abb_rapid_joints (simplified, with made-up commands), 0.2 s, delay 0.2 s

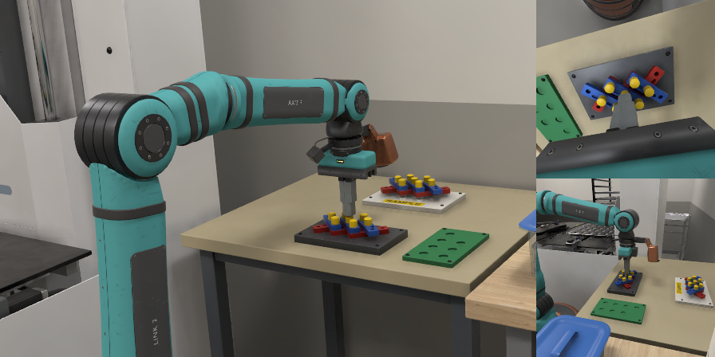R joints -9 -1 100 0 81 -3, 641 88 64, 0 0 -100, -21 98 0, 0. Camera -495 -1001 549, 63 74 -25, 74 -66 -8
MoveAbsJ [-8.5,-0.8,100.3,0.2,80.5,-3.5], v10, fine, tool0;
g_MoveTo 0.0;

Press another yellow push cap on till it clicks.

MoveAbsJ [-10.5,0.9,98.2,0.2,80.8,-1.5], v80, fine, tool0;
g_MoveTo 0.1;
